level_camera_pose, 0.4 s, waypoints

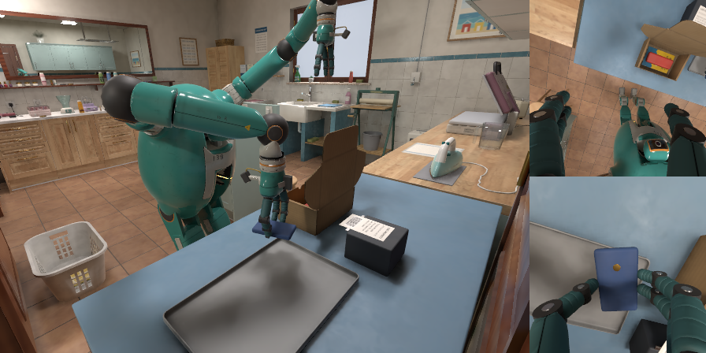R 14 350 574, 0 100 0, 39 0 92, 53, tips 0 -35 145, 12 35 146, -12 35 146. L 211 0 1032, 0 100 0, -47 0 -88, 126, tips 0 75 145, 12 -74 147, -12 -74 147. Base. Camera 447, -1 36 93, 100 2 0
R503587393500600500539500592053t500500500i500500500m500500500 L553500508500600500453500412126t500500500i500500500m500500500 B500500500

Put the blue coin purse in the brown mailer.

R507579417499600501496499600039t500514497i500489498m500489498
